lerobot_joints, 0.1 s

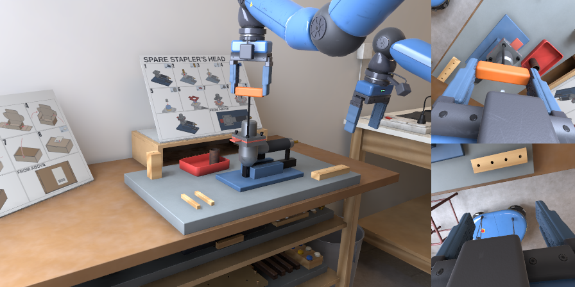R joints -8 4 109 -2 -102 9, 490 -165 203, 20 -1 -98, -3 -100 0, 94. L joints -11 42 69 0 -111 132, 649 106 297, 0 0 -100, 85 52 0, 75. Torso joints 845. Base. Camera -100 740 419, 79 -56 -27, -57 -82 2
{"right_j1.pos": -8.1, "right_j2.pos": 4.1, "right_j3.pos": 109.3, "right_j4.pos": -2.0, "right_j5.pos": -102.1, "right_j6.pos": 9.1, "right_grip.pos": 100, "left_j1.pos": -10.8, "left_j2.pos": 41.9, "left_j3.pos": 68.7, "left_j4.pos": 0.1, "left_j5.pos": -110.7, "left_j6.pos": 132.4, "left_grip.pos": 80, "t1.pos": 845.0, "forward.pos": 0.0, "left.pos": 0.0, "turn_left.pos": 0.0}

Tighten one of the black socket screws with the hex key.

{"right_j1.pos": -8.1, "right_j2.pos": 4.1, "right_j3.pos": 109.3, "right_j4.pos": -2.0, "right_j5.pos": -102.1, "right_j6.pos": 9.1, "right_grip.pos": 100, "left_j1.pos": -10.8, "left_j2.pos": 41.8, "left_j3.pos": 68.2, "left_j4.pos": 0.1, "left_j5.pos": -110.0, "left_j6.pos": 133.9, "left_grip.pos": 69, "t1.pos": 845.0, "forward.pos": 0.2, "left.pos": 0.0, "turn_left.pos": 0.0}
